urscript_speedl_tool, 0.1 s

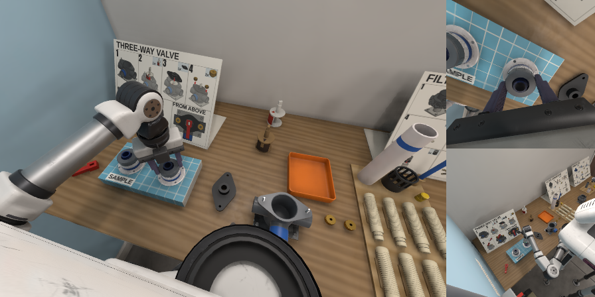R -159 434 285, 0 100 0, 93 0 38, 56. Base. Camera 1334, 0 78 63, 100 0 0

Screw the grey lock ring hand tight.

speedl(in_tool([0.001, -0.009, 0.001, -0.06, -0.01, 1.63]), a=5)
rq_move(147)
set_base([0.000, 0.000, 0.00])
